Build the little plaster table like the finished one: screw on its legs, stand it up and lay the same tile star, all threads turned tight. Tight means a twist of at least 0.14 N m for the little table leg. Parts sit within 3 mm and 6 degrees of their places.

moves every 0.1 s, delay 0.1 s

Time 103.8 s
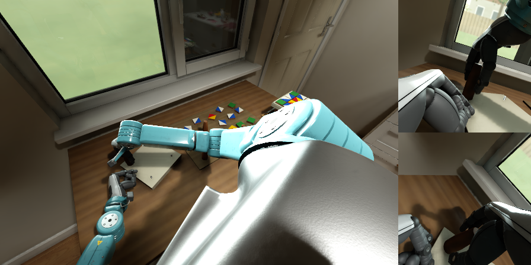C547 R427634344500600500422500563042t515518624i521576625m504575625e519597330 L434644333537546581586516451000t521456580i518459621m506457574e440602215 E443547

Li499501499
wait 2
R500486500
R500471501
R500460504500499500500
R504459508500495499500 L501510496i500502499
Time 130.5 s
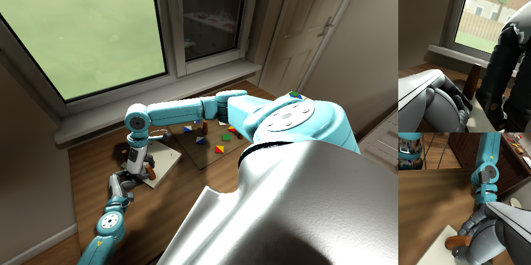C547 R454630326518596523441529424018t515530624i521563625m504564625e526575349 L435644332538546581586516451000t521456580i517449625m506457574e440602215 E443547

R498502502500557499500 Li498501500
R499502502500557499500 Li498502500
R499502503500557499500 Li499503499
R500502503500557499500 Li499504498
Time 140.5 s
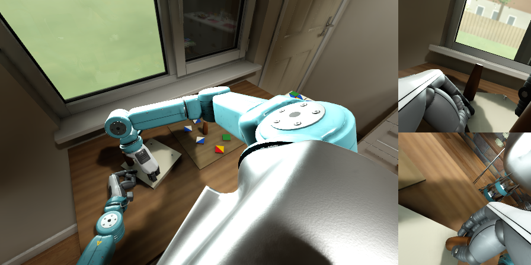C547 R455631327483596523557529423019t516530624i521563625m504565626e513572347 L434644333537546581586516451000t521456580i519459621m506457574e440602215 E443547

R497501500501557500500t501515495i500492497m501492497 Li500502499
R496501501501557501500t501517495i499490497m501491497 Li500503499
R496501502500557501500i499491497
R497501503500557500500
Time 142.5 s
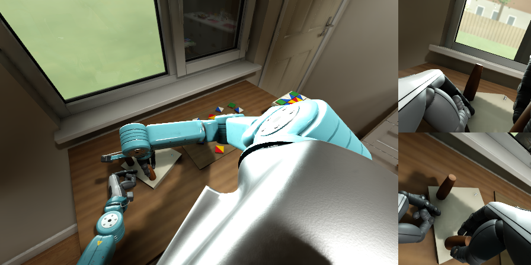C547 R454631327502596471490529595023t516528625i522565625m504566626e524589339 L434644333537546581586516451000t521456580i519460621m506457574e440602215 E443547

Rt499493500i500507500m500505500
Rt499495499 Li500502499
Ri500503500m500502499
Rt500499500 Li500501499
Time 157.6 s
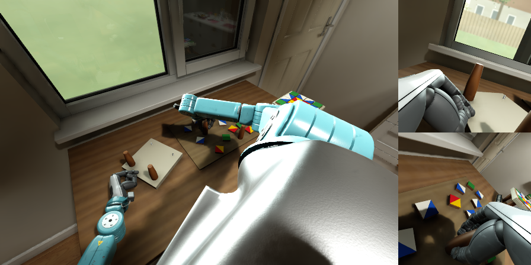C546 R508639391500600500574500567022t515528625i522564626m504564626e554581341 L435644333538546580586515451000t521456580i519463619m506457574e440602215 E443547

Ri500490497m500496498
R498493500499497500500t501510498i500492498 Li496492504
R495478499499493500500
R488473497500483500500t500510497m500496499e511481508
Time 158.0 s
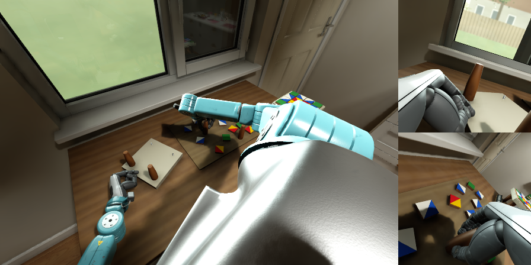C547 R508638391500600500573500569020t515530624i522565625m504565625e554581341 L435644333538546580586515451000t521456580i519463619m506457574e441602215 E443547

R478480494500467500500e515477507
R471490491500455500500e517476506
R468493490500451500500t501512497i499492498e517475505
R468495489499451500500t501513496i499491497m500495498 Li496491504
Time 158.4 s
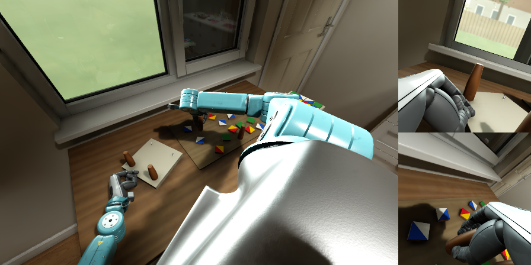C546 R500629388500600500538500592020t515529624i522564625m504565625e560572344 L435644333538546580586515451000t521456580i519463619m506457574e441602215 E443547

R467495490499451500500t501515496i499490497
R467497490499451500500t502516495i499489496m500494498
R467497490500450501500
R467497490500451501500
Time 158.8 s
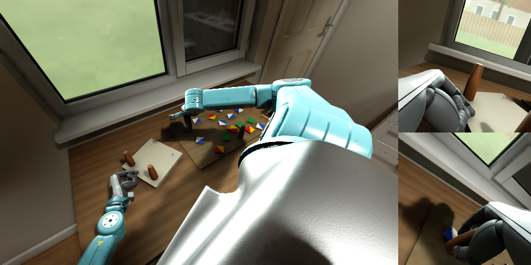C546 R486627383501600500469501595020t515530624i521564625m504565625e564563346 L435644333538546580586515451000t521456580i519463619m506457574e441602215 E443547

R468497490499452501500
R468499491499453501500
R469499492500455501500
R470499493500457501500
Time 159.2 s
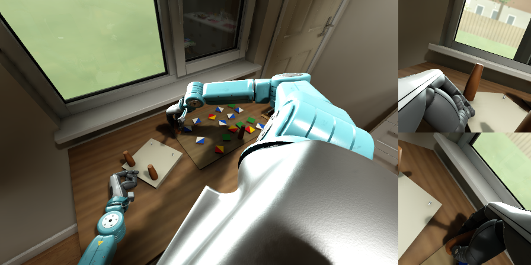C546 R474625379501600500415501553019t515530624i521564625m503564625e562562348 L435644333538546580586515451000t521456580i519463619m506457574e441602215 E443547

R470500492500456500500
R469501491500453500500
R467501490500451500500
R466502489500451501500
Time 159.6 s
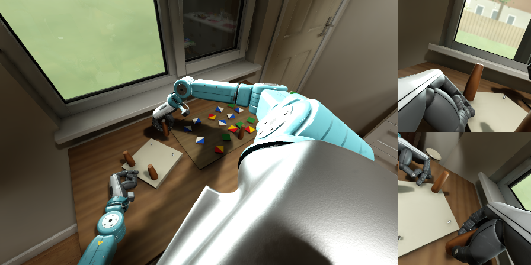C546 R461625375501600501400501491019t515530624i521564625m503564625e548570349 L435644333538546580586515451000t521456580i519463619m506457574e441602215 E443547

R468503489500452501500t500516495i500489497
R471505491500456500500
R479510494500467499500
R487515497500480499500
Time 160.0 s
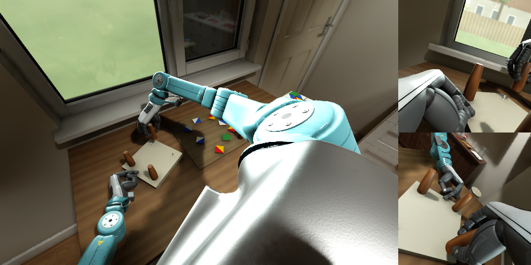C547 R448626371499600500428500430019t515530624i522564625m503565625e519573348 L435644333538546580586515451000t521456580i519463619m506457574e441602215 E443547

R495513499501491500500
R498506501501497500500
R500502502
hold
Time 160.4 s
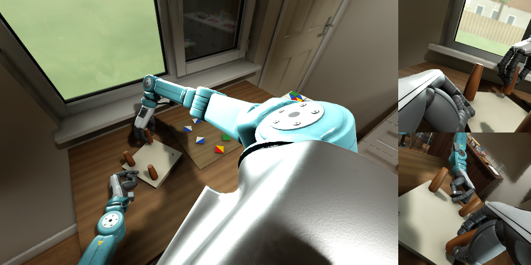C546 R445630369500600500443500418019t514530624i522563625m503565625e507571346 L435644333538546580586515451000t521456580i519463619m506457574e441602215 E443547

hold
hold
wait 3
R501502500
R503503500t502516495m501494498 Li497491504
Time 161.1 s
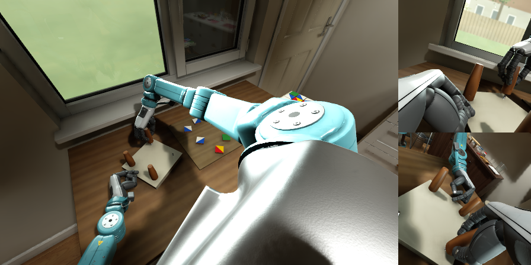C546 R445630370500600501443500418019t514530624i522563625m503565625e507571346 L435644333538546580586515451000t521456580i519463619m506457574e441602215 E443547

hold
hold
R499501500
Li497492504
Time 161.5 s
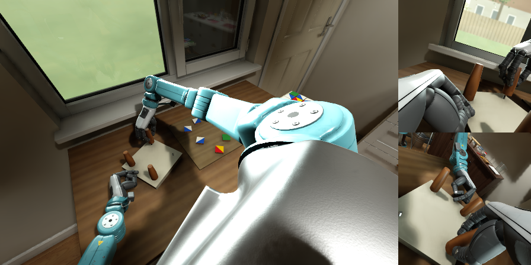C547 R446631369500600501443500418019t515530624i522563625m504565625e508572346 L435644333538546580586515451000t521456580i519463618m506457574e441602215 E443547

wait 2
R499502500 Li497493504
R499504500
R499504500
R499504500
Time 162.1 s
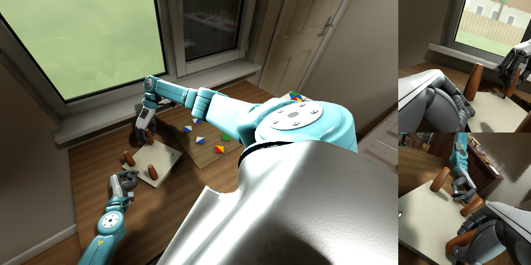C546 R445631369500600501443500418019t515530624i522563625m504565625e508572346 L435644333538546580586515451000t521456580i519464619m506457574e441602215 E443547

R499505501
R499506501
R499506501 Li497492504
R500506501
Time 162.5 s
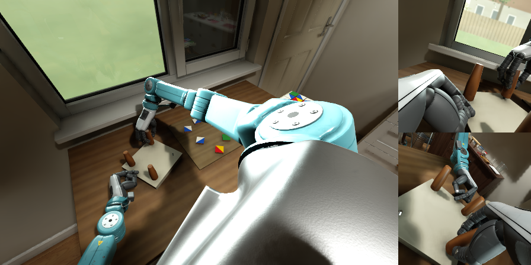C546 R445633369500600500443500418019t515530624i522563625m504565625e507572345 L435644333538546580586515451000t521456580i519464619m506457574e441602215 E443547

R500506501 Li497491504
R499505501
R500505500t503516495 Li497490504
R500501501
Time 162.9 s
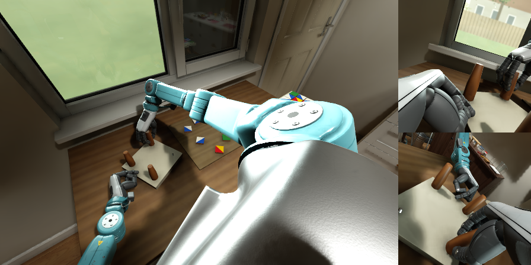C546 R445634369500600500443500418019t514530624i522563625m504565625e506573345 L435644333538546580586515451000t521456580i519463619m506457574e441602215 E443547

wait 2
Li497492504
hold
Li497493504
R500501500500504500500
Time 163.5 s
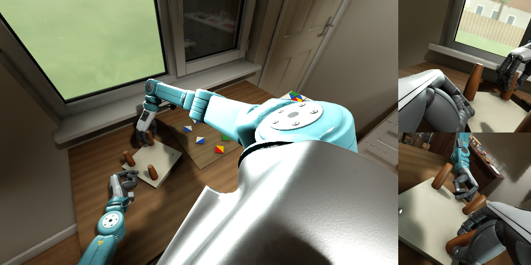C547 R445634369500600500443500418019t515529624i522563625m504565625e506573345 L435644333538546580586515451000t521456580i519463618m506457574e441602215 E443547

R500502500500514500500
R500502500500527499500 Li498493504
R500502500500540499500
R499502500500549500500
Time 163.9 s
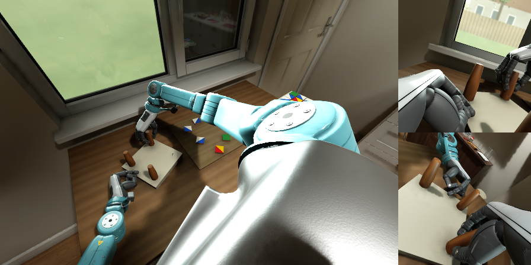C546 R445634369501600501423501436019t514529624i522563625m504565625e515576346 L435644333538546580586515451000t521456580i519464619m506457574e441602215 E443547

R499502500500552500500
R499503500500552501500e535517490 Li497492504
R499503500500553501500e521530479
R499502500500554500500e508533475 Li497491504
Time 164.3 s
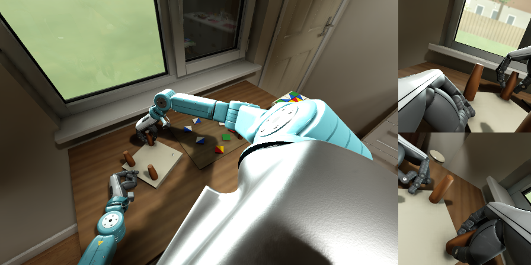C546 R445634369501600501400501504019t515530624i522563625m504565625e533582345 L435644333538546580586515451000t521456580i519464619m506457574e441602215 E443547

R499503501500555500500
R499503501500555500500t504516496 Li497490504
R500502502500555500500
R500502502500555500500 Li497490505
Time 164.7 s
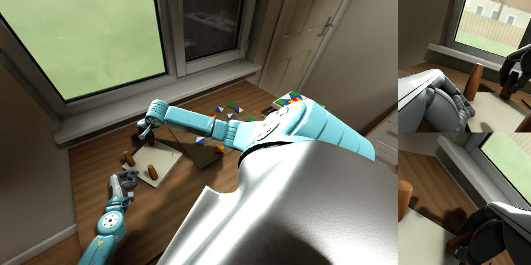C546 R444634369500600500432500573019t515530624i522564625m504565625e533594335 L435644333538546580586515451000t521456580i519463619m506457574e441602215 E443547

R500503502500555499500
R500503502500554499500
R500503502500554499500
R500502501500552499500t501512497i499492498m500496499 Li496489504
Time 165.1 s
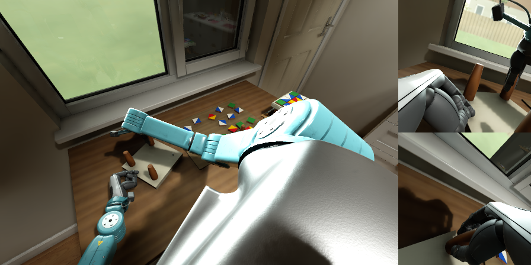C546 R444634369499600499503501600019t517530624i522564625m504564625e516600325 L435644333538546580586515451000t521456580i519463619m506457574e441602215 E443547

R500502501500544499500t500504499i500498499m500499499
R500502501500533499500t500499500i500501500m500501500 Li496489505
R500502500500518499500i500502500m500502500
R500502500t500499500i500502500m500502500
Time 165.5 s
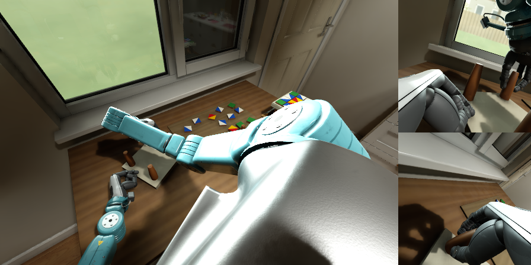C546 R444634370499600499556501583022t517528625i522565625m504565625e498596319 L435644333538546580586515451000t521456580i519463619m506457574e441602215 E443547

Rt500498500i500502500m500503500
Rt500494500i500505500m500505500
Rt499494500i499506500
Rt499496500i499504500m500503501 L497509497
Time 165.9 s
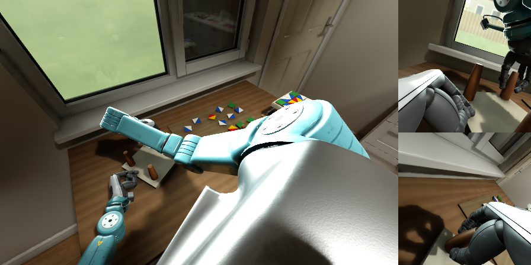C546 R444635369500600499558501582031t517524625i522570625m504569625e496595319 L435644333538546580586515451000t521456580i519463619m506457574e440602215 E443547

Rt499499500i499501500 L499499501499500500500i496488505
L498496499498500501500
L500492497499498502500e484495495
L506489496500496501500i497494502e488496494
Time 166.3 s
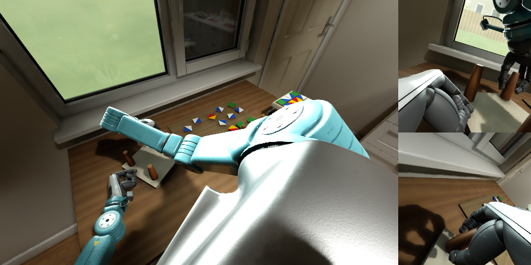C547 R445635369500600499557501582035t516521625i521572625m504571626e497595318 L435643332538547580586515451000t521456580i517453624m506457574e439602214 E443547

L510491496500495500500i500500501
L507501498i500501500
L503510499i500503499
L501510500500499500500
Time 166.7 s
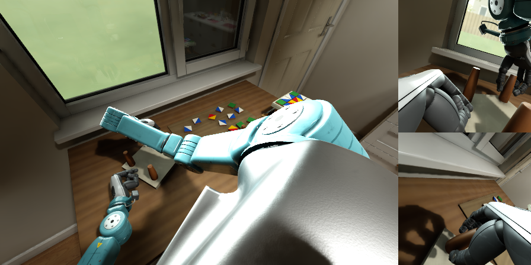C547 R444635369500600499557501582035t516522625i521572625m504571626e496595318 L437642331533547582588515455000t521456580i517451625m506457574e436601212 E443547

L501508500i500501500
L500506500
L500507499i500499500
L500509499
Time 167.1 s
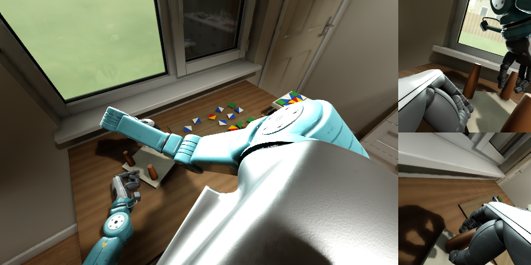C547 R444635369500600499557501582035t516522625i521572625m504571626e496595319 L438644331533547582588516456000t521456580i517453624m506457574e439602213 E443547

L500510499
Li499498501
hold
hold
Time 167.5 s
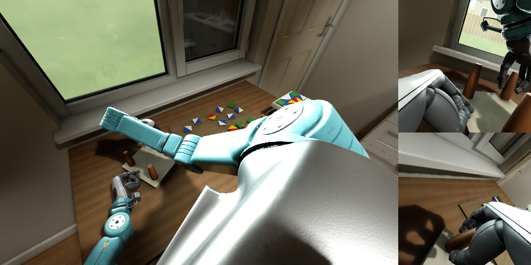C546 R444635369500600499557501582035t516522625i521572625m504571626e496595319 L437644331532546583589516456000t521456580i518454624m506457574e440603214 E443547

Li499496501
hold
Li499497501
Li499498501
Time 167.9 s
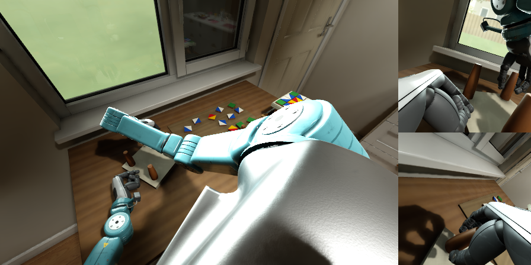C546 R444635369500600499557501582035t516522625i521572625m504571626e496595319 L437644331532546583589516456000t521456580i518454624m506457574e440603214 E443547

L500510499
Li499497501
Li498495501
Li498494502
hold
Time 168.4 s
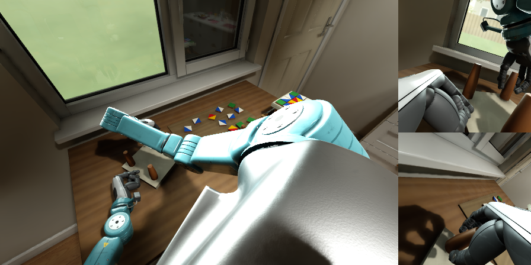C546 R444635369500600499557501582035t516522625i521572625m504571626e496595319 L437644332533546583589516456000t521456580i518454624m506457574e440603214 E443547

R499500501500495500500
R500499501499483501500 Li498494502
R500499501497469501500
R500499501496454501500 Li498493502
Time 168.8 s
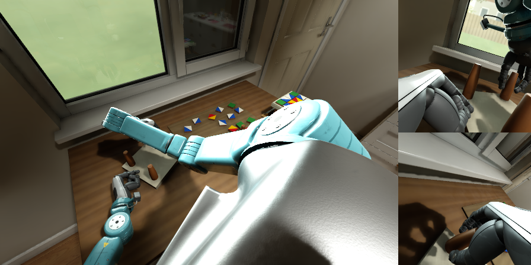C546 R444634369499600498543502590035t516522625i521572625m504571626e499597319 L438644332533546583589516456000t521456580i517454624m506457574e440603214 E443547

R500499501496444501500e550507520
R500499500496441500500 Li498493502
R499499500496440499500 Li498493502
R499499500496440499500 Li498492502
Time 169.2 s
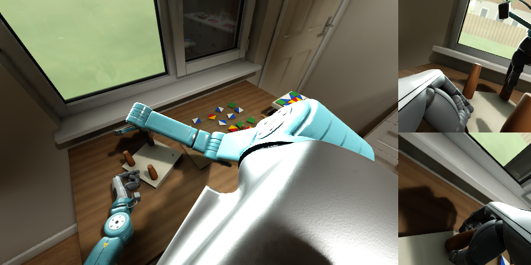C546 R444633369503600494466507594035t516522625i521572625m504571626e518599326 L437644331533546583588516456000t521456580i517453624m506457574e440603214 E443547

R499499501496440498500
R500499501496440497500
R499498501497440497500
R499498502498441497500 Li497491502
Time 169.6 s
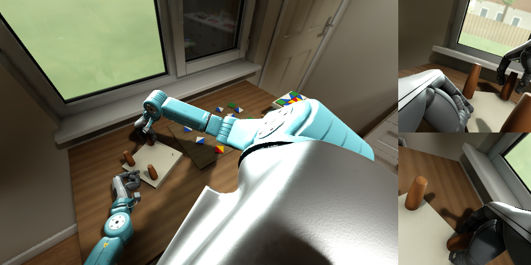C546 R445633368513599496407514534035t516522625i521572625m504571626e528592336 L438644331533546583588516456000t521456580i517454624m506457574e440603214 E443547

R499499501499441497500
R499499501500440497500
R500499500501440497500 Li497490503
R500499500502440497500
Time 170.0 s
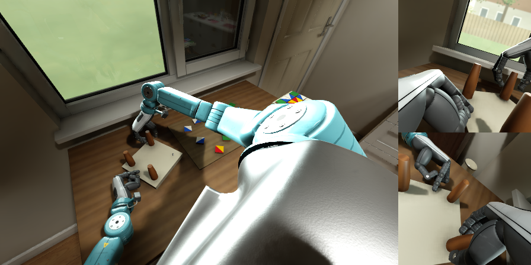C546 R445632369516598509414518452035t516522625i521572625m504571626e519583343 L438644332533546583588516456000t521456580i517454624m506457574e440603214 E443547

R501499500503440498500
R501499501503440498500
R501499502503440499500t500505500i500496500m500495500 Li497490503
R501499502504440500500t500511500i500491500m500489500
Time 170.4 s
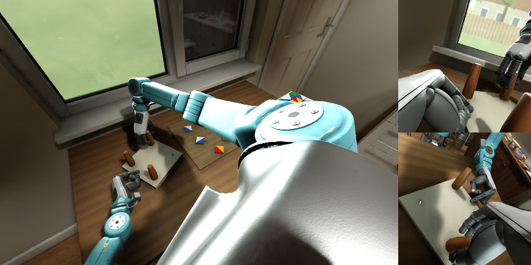C546 R445631369505597523481523405035t516522625i521572625m504571626e502573343 L438644331533546583588516456000t521456580i517453624m506457574e440603214 E443547

R501499502504444500500t500503499i500499500m500499499
R501500502504454501500t500508498i500496499m500498499 Li497491502
R500500501503468501500t500514496i499493498m501496498 Li497490503
R500501501501484501500t501518495i499489497m501493498 Li497491503
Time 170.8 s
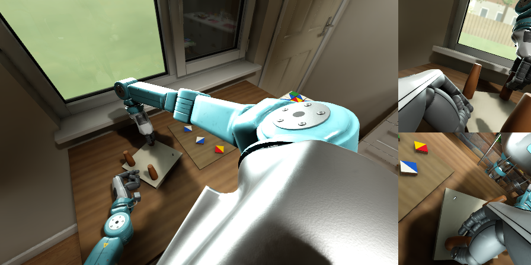C546 R445630369485596525549529418022t516529624i521565625m504566625e495569341 L438644331533546583588516456000t521456580i517452624m506457574e440603214 E443547

R500501500500500500500
R499501500500517500500t500517495 Li497492502
R498501499500532500500 L499510499i497490502
R497501499500547500500m500494498
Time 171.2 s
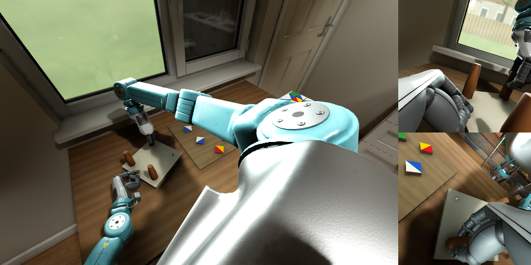C546 R445630369487596527543529415019t516530624i521562624m504565625e496570341 L438644331533546583588516456000t521456580i517453624m506457574e440603214 E443547

R497502499500557500500
R496502500500560500500 Li497489503
R496502501500560500500
R497502502500560500500e529515504
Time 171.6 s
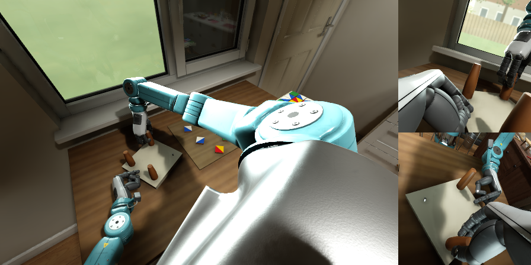C546 R445630369510596528469529410018t516530624i521562624m504565625e502574342 L438644331533546583588516456000t521456580i517452625m506457574e440603214 E443547

R497502502500561500500
R498502503500561500500
R498502504500560500500
R499502504500560499500
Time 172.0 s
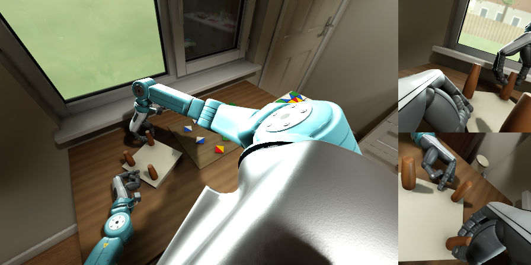C546 R445630369527596510411529466018t515531624i521562624m504566625e513580343 L438644331533546583588516456000t521456580i517452625m506457574e440603214 E443547

R500502504500561499500
R501502504501561499500
R501503504501560499500
R502503504500560499500
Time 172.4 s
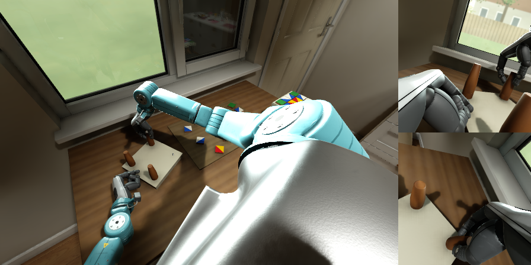C546 R444630369525596486416529546018t515531624i521563624m504566625e519586340 L438644331533546583588516456000t521456580i517452625m506457574e440603214 E443547

R503503504499561499500
R503503503499561499500
R504503502500561498500
R504503501499560498500
